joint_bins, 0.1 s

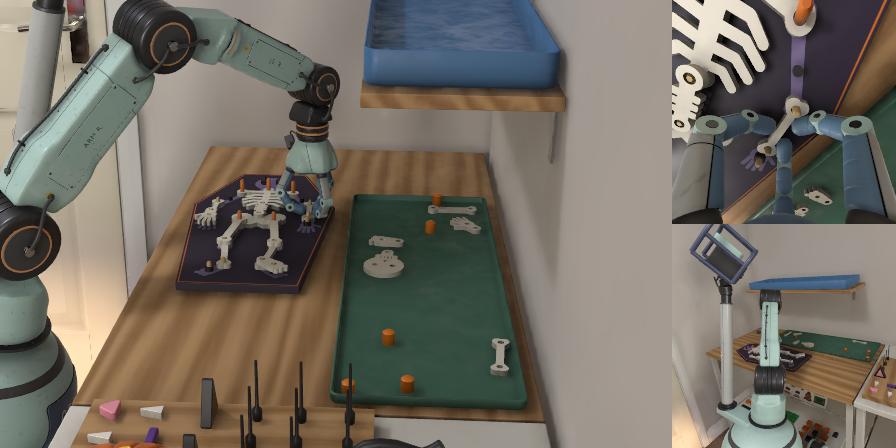R joints -42 24 85 -10 62 45, 422 354 17, -1 0 -100, 100 3 -1, 21, tips 0 -19 133, 15 9 132, -16 9 132. Torso joints 28. Base. Camera 559 -1441 745, -5 92 -38, 100 5 1

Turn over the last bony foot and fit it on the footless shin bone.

128 127 126 128 131 128 38 128 128 128 128 128 128 128 128 128 128 128 128 128
